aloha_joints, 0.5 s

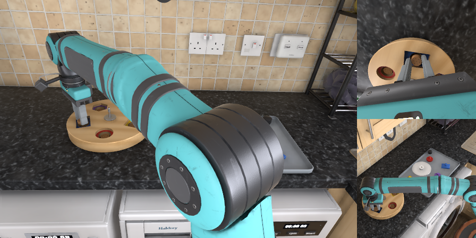R joints -35 18 77 0 84 86, 700 449 52, 0 0 -100, 78 63 0, 26. Camera 49 201 476, 83 -8 -55, -7 -100 5
[-0.612, 0.316, 1.348, 0.000, 1.474, 1.508, 0.24]

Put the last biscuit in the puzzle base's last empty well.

[-0.611, 0.313, 1.352, 0.000, 1.473, 1.497, 0.29]
